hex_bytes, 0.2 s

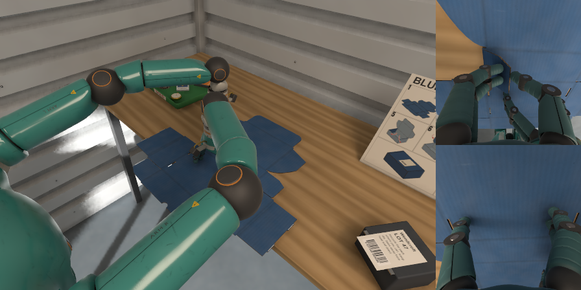R -11 608 585, -2 100 -1, -69 -1 72, 126, tips 0 -76 146, 12 74 146, -12 74 146. L 5 570 704, 3 100 -4, 70 -5 -72, 11, tips 0 12 141, 12 -16 144, -12 -16 144. Base. Camera 1424, 0 65 76, 100 0 0

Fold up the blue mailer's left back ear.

80080080080080080010D80080C7FB8008008008008008007F56EC76E65380480ABBF8008CD82D80077081F80076681F800800800
